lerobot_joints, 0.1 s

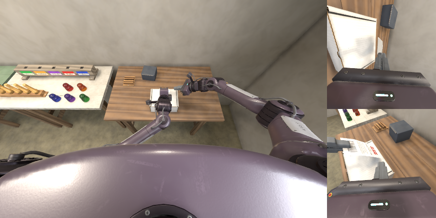R joints 52 37 -77 66 -28 18 -135, 621 -88 141, 35 74 -57, 90 -43 0, 0. L joints 10 5 -54 91 50 -42 -84, 560 -4 182, 85 -1 -53, 53 -1 85, 0. Torso joints 859. Base. Head 0 62. Camera 120 -1 770, 47 0 -88, 0 -100 0
{"right_j1.pos": 52.1, "right_j2.pos": 37.3, "right_j3.pos": -76.6, "right_j4.pos": 66.0, "right_j5.pos": -28.4, "right_j6.pos": 18.1, "right_j7.pos": -135.3, "right_grip.pos": 0, "left_j1.pos": 10.3, "left_j2.pos": 4.7, "left_j3.pos": -54.1, "left_j4.pos": 90.7, "left_j5.pos": 49.7, "left_j6.pos": -42.1, "left_j7.pos": -84.3, "left_grip.pos": 0, "t1.pos": 858.5, "forward.pos": 0.0, "left.pos": 0.0, "turn_left.pos": 0.0, "pan.pos": 0.1, "tilt.pos": 62.0}

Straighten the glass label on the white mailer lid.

{"right_j1.pos": 52.1, "right_j2.pos": 37.3, "right_j3.pos": -76.6, "right_j4.pos": 66.0, "right_j5.pos": -28.4, "right_j6.pos": 18.2, "right_j7.pos": -135.2, "right_grip.pos": 0, "left_j1.pos": 9.7, "left_j2.pos": 4.2, "left_j3.pos": -54.3, "left_j4.pos": 87.7, "left_j5.pos": 49.1, "left_j6.pos": -39.8, "left_j7.pos": -82.3, "left_grip.pos": 0, "t1.pos": 858.5, "forward.pos": -0.2, "left.pos": 0.0, "turn_left.pos": 0.0, "pan.pos": 0.2, "tilt.pos": 62.0}
